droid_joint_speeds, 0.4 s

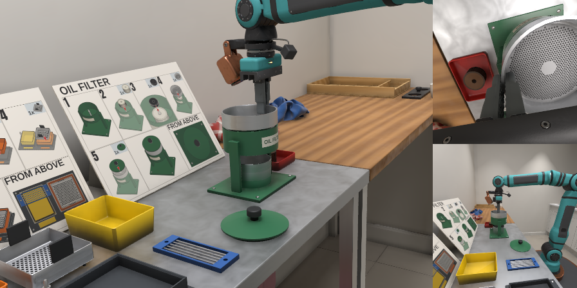R joints 12 -10 107 0 84 -12, 541 -106 171, 0 0 -100, 1 100 0, 5. Camera -23 837 401, 58 -77 -27, -81 -58 -6

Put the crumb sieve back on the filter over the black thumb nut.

[0.00, 0.00, 0.01, 0.00, -0.01, 0.00, 1.00]
